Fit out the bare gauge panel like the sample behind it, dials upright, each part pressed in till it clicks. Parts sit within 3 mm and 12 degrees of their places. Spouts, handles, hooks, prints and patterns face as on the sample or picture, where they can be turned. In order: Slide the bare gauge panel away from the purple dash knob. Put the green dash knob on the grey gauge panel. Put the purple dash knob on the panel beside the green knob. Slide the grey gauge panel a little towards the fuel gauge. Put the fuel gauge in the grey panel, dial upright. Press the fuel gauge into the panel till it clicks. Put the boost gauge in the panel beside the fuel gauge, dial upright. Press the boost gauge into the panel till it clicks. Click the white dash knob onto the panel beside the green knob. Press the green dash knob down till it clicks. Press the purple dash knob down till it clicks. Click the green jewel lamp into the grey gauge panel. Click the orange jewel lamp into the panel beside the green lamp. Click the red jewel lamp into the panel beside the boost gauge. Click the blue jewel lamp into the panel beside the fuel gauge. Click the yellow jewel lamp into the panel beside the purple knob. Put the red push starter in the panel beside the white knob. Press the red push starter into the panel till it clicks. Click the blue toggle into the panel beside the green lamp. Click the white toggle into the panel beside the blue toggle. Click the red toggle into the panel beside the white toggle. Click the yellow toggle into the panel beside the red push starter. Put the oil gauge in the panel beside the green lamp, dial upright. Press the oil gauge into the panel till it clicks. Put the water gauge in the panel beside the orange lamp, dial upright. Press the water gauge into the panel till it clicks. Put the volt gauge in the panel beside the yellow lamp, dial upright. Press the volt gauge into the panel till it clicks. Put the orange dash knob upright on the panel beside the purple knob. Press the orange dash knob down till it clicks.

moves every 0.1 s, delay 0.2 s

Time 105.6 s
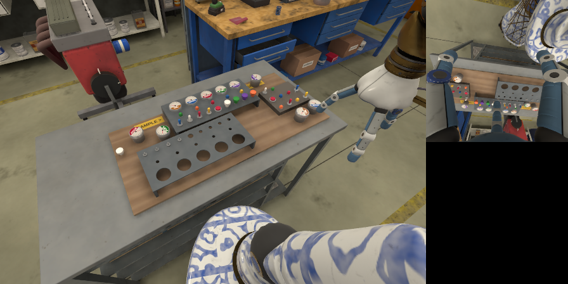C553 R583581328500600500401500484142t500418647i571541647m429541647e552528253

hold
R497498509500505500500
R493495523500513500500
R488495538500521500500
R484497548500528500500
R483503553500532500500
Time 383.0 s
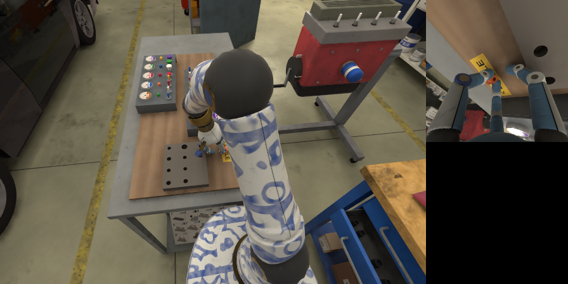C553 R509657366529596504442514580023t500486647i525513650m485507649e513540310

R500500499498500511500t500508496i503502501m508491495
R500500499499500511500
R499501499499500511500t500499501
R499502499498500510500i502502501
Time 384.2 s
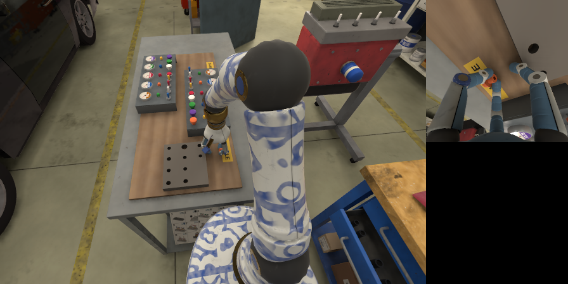C553 R508657366506600501440503580032t500479647i529516651m485507648e524537310

Rt500492500i500501499m496502499
Rt500490501m495503500
Rt500490502m494504501
Ri500500499m494504501
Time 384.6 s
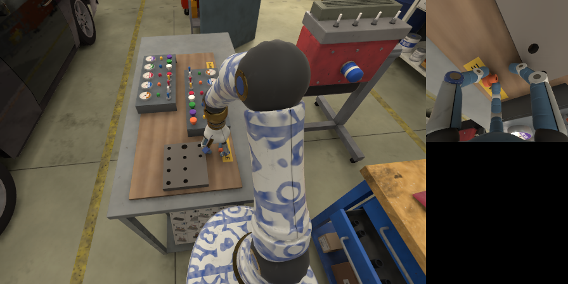C553 R508657366506600501440503580039t500472647i528517650m481509647e524537310

hold
Rt500499500
hold
hold
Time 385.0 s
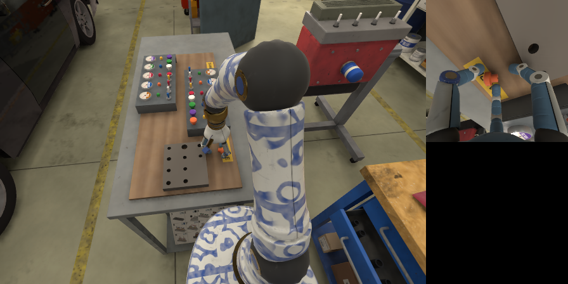C553 R508657366506600501440503580048t500466648i528516649m475513648e524537310

R500492500500501502500
R500484500500502505500
R501485500501503511500t500501500m500501500
R502491500501504516500t500503499m499502499
R502495500501504519500
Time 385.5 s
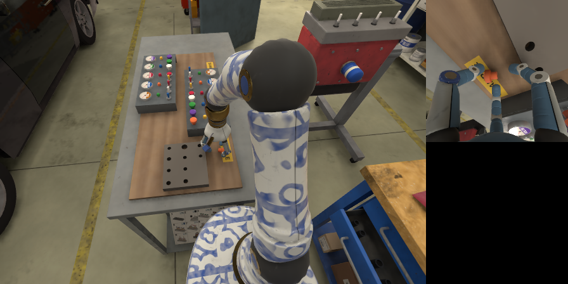C553 R508653366497600501442497581048t500466648i528517649m475513648e528535307

R502495500501504519500t500503499
R502494500502505519500
R502494500502505519500
R503495499502505519500
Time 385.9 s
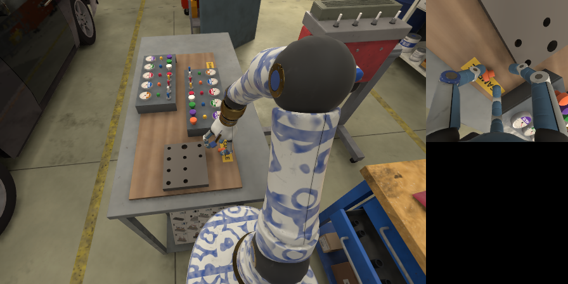C553 R508651366474597503449483584047t500469647i528517649m474515647e538534306

R503495499501505519500
R503495499501505519500
R504496498502505519500
R505498498502504519500
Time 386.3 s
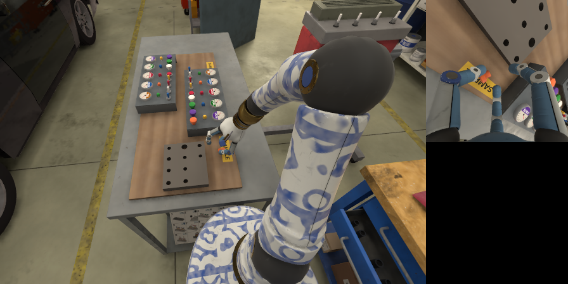C553 R508648365449586508462469587047t500469647i528517649m474515647e548534306

R506499497502504520500
R507500498502505520500
R506500497502505519500
R506501497501505518500
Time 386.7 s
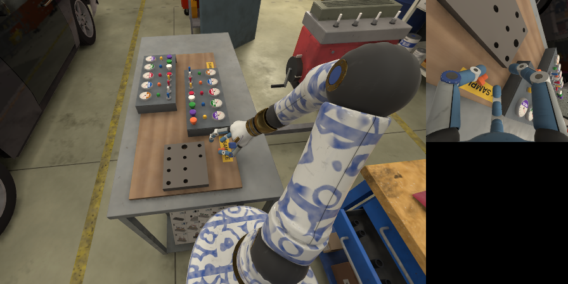C553 R510647364426565515481458589047t500469647i528517649m474515647e560539309

R506503497501505518500
R504505498502504518500
R502505499502504515500
R501503500501503509500
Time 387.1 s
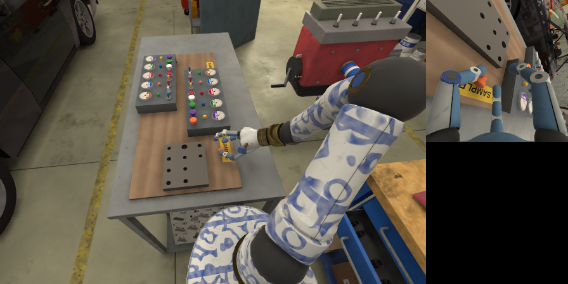C553 R512648363412543522499454589047t500469647i528517649m474515647e573548314

hold
hold
hold
hold
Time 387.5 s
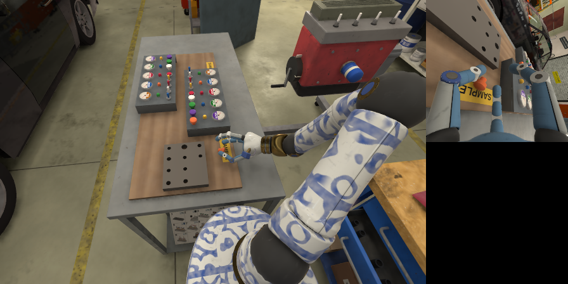C553 R512648363410536524505453588047t500469647i528517649m474515647e577552316

hold
R499500499
hold
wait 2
R501506502500499500500
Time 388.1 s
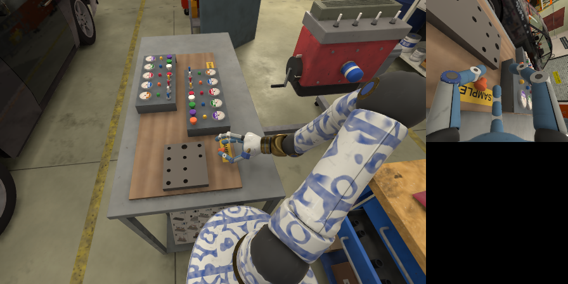C553 R512648363410536524505453588047t500469647i528517649m474515647e577551316

R502511504
R502513504
R501513502
R500511501
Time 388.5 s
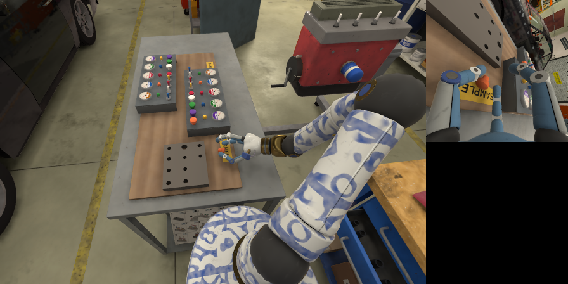C553 R513652364410536523505453588047t500469647i528517649m474515647e579555319

R500509501499500499500
R500507500
R500505500
R501503500
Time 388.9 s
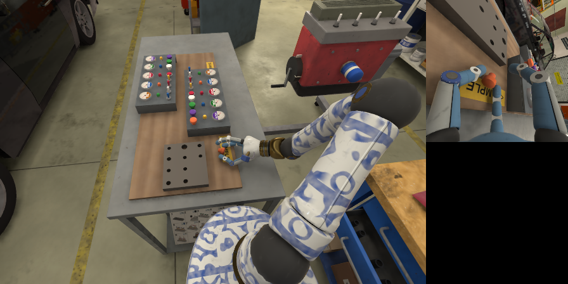C553 R513657364410536523504454589047t500469647i528517649m474515647e580558321

hold
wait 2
Rt500511500i489493498m508496500
hold
Ri489494498m509495500
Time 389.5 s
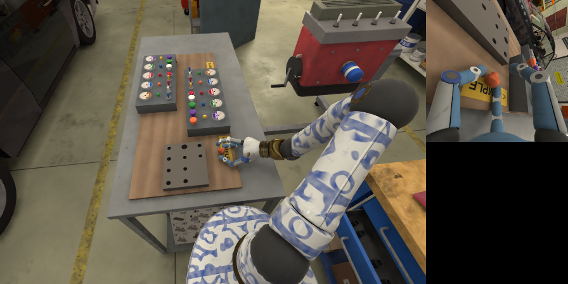C553 R513657364410536523504454589046t500470647i528516649m474515647e580559321

Rt500505500i493496499m507496499
Rt500507499m510493497
Rt500509498m510491496
Rt500511497m511489495
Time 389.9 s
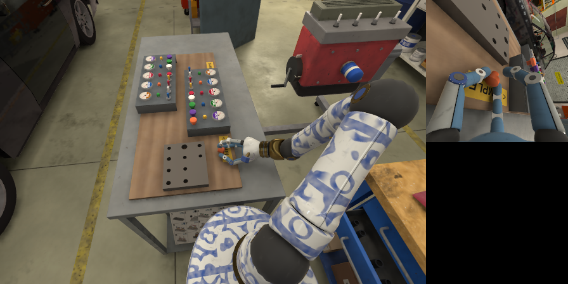C553 R513657364410536523504454589027t500478648i516509647m480513648e580559321

Rt500513495m510486494
Rt500513493m509484493
Rt500513492m508482494
hold
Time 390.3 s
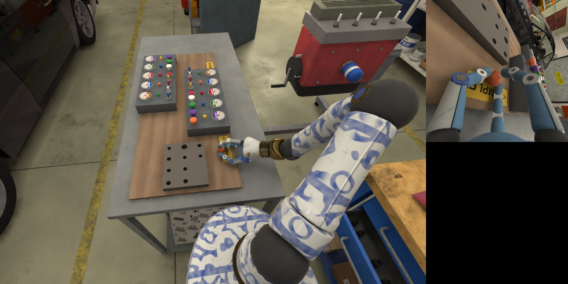C553 R513657364410536523504454589024t500481648i515509647m481514648e580559321

hold
R500492500
R500485500
R500481500
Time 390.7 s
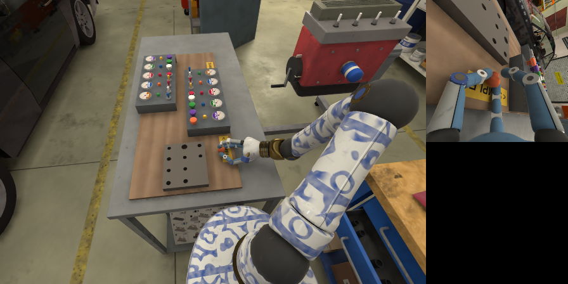C553 R513657364410536523504454589025t500482645i515508647m476511650e580558321

R500481500
R499482499
R499485499
R500491500
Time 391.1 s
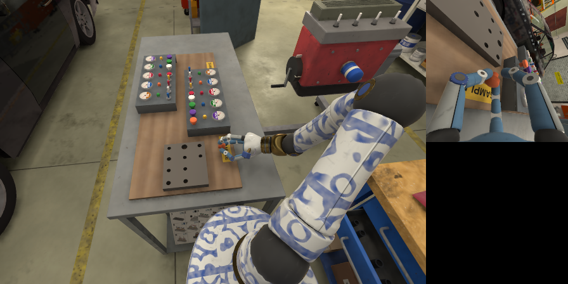C553 R513649365410537523504454589025t500483645i515508647m475511650e576551316

hold
hold
hold
R500496500502498495500
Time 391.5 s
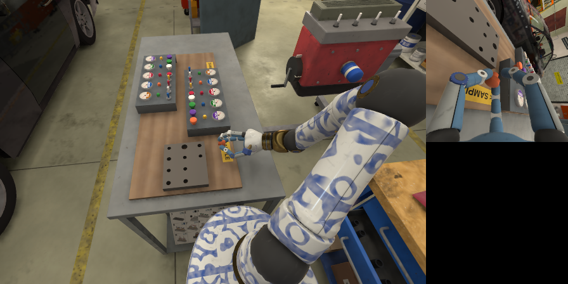C553 R513646364410536523504454589025t500483645i515508647m475511650e576550315

R499492500503495490500
R498489500503494486500
R499487500503494484500
R499486500504493483500
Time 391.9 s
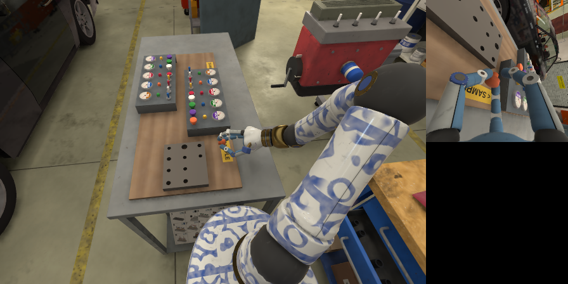C553 R513643364414547520493451587025t500483645i515508647m475511650e569543311

R499487500504493483500
R499487501504493483500
R499488502504493483500
R499488503503493483500
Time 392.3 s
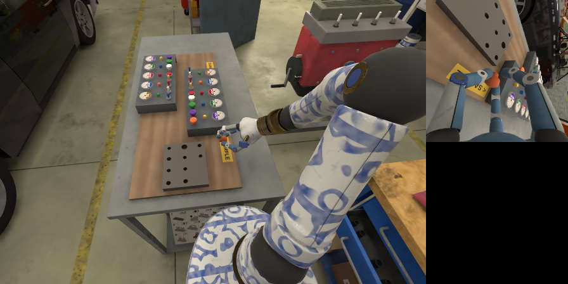C553 R513638365426566515472450582025t500483645i515508647m475511650e557534302

R500488503503493484500
R501488504504493484500
R501489506504493483500
R500490507504493483500
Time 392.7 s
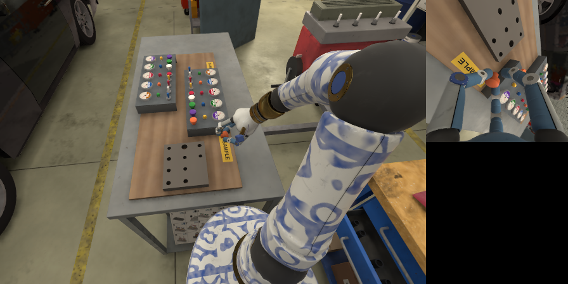C553 R514633366446583513449455574025t500483645i515508647m475511650e548530295

R501491508504493483500
R502492509504493483500
R502493510504494483500
R501495510504494483500
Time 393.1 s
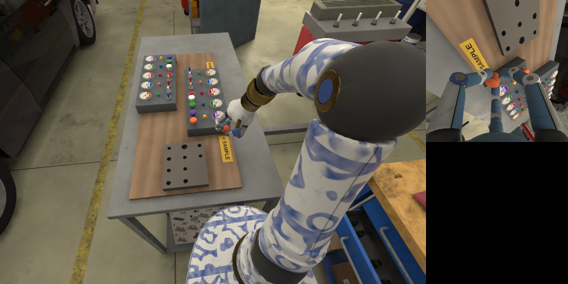C553 R515629370467593514432466565025t500483645i515508647m475511650e542529292

R501496510504493483500
R502497510504493483500
R503497511504494483500
R502498511504494483500
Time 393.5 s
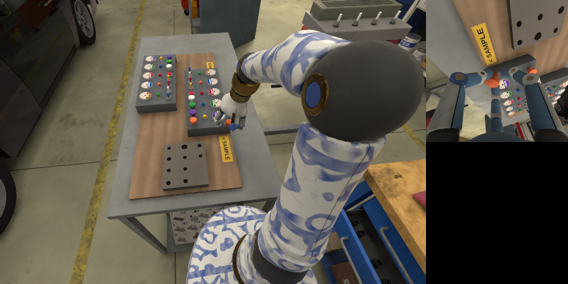C553 R516628375489598518419481556025t500483645i515508647m475511650e539529293

R502499511504493483500
R502499511504493483500
R503499510504493484500
R502498510504494486500
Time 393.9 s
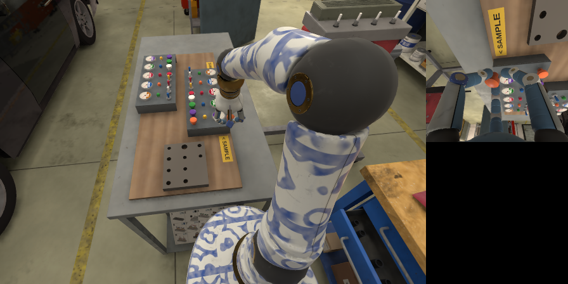C553 R517627379509597523412497548025t500483645i515508647m475511650e535530296

R501499507503496488500
R500499504502498493500
hold
R501500500
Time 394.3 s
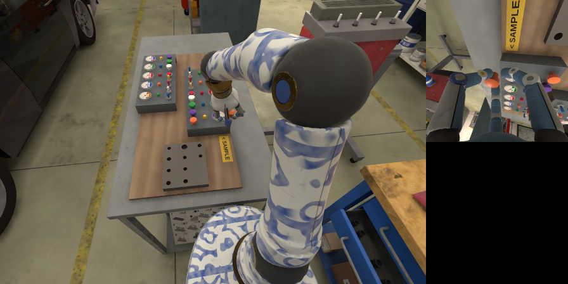C553 R518626383523593528410509542025t500483645i515508647m475511650e533531298

hold
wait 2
B500501500
B499504500
B499509500
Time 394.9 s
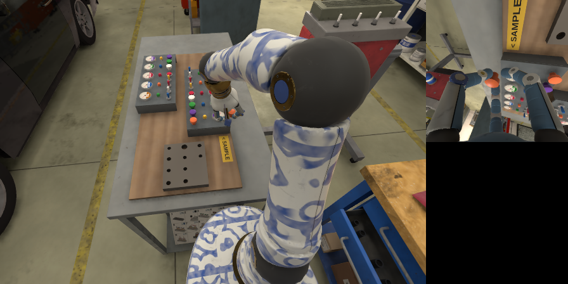C553 R518627383523593528410509542025t500483645i515508647m475511650e532531299

B498515499
B497520499
B496524499
B496528500
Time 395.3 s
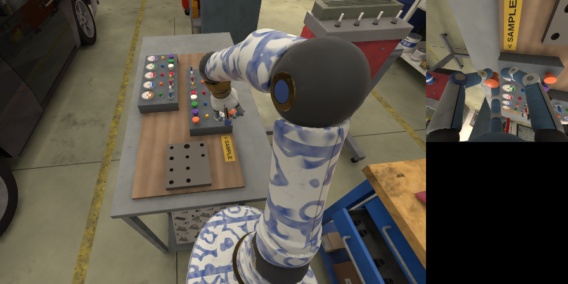C553 R518627383523593528410509542025t500483645i515508647m475511650e531531298

B496532499
B495536499
B494540499
B494542499
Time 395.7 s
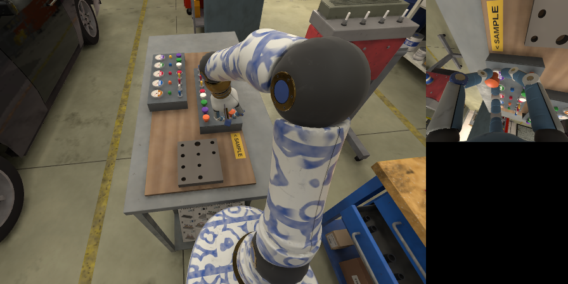C553 R518627383523593528410509542025t500483645i515508647m475511650e530531298

B494544498
B493548498
B493550499
B493550499
